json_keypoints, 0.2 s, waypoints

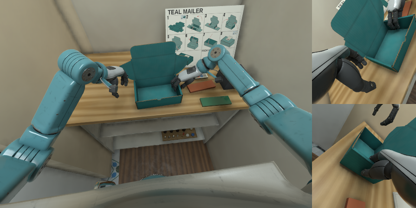R 535 -202 877, 1 7 -100, 14 99 7, 6, tips 15 60 120, 21 80 126, 4 83 125. L 494 87 973, 0 0 -100, -89 45 0, 52, tips 15 -13 125, 21 -80 125, 4 -80 125. Base. Head -8 57. Camera 124 -10 1396, 55 -8 -83, -14 -99 0
{"right": {"points": [534.8, -210.1, 996.6, 533.7, -214.5, 876.0, 537.2, -189.2, 877.7], "thumb": [14.6, 60.5, 119.8], "index": [21.1, 79.6, 126.1], "middle": [4.1, 82.6, 124.6]}, "left": {"points": [494.6, 86.7, 1093.3, 461.9, 103.2, 973.4, 526.3, 70.7, 973.1], "thumb": [15.3, -13.0, 124.6], "index": [21.3, -80.3, 125.4], "middle": [4.3, -80.0, 125.2]}, "base": [0.0, 0.0, 0.000], "head": [-0.137, 0.987]}

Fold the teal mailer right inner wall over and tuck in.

{"right": {"points": [534.1, -209.8, 997.1, 533.5, -211.6, 876.7, 536.3, -191.8, 878.1], "thumb": [15.3, 68.8, 115.5], "index": [20.3, 75.3, 125.3], "middle": [4.1, 79.8, 124.2]}, "left": {"points": [493.9, 87.1, 1093.6, 461.2, 103.6, 973.8, 525.7, 71.0, 973.5], "thumb": [15.1, -12.6, 124.2], "index": [21.7, -80.1, 125.8], "middle": [4.4, -80.0, 125.2]}, "base": [-0.1, 0.0, 0.000], "head": [-0.134, 0.987]}
